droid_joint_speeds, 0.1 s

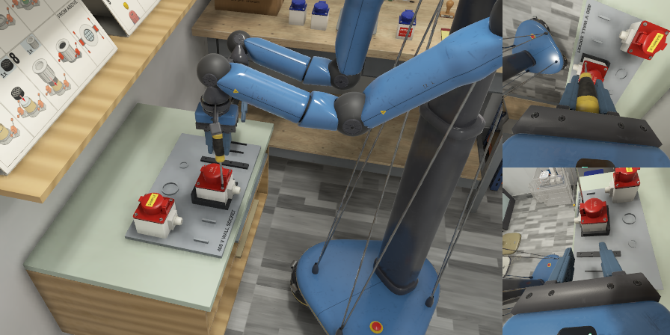R joints 46 -2 107 52 -108 94, 412 -315 163, 43 64 -64, 83 -55 0, 47. L joints -38 41 70 0 -110 -88, 534 -140 231, 0 0 -100, 81 -59 0, 30. Torso joints 845. Base. Camera 868 694 1025, -33 -64 -69, -89 46 -1

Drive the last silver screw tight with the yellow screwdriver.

[0.00, 0.00, 0.00, 0.00, 0.00, 0.00, 0.49, 0.00, -0.02, 0.04, -0.01, -0.02, 2.03, 1.00, 0.000, 0.000, 0.000, 0.00]
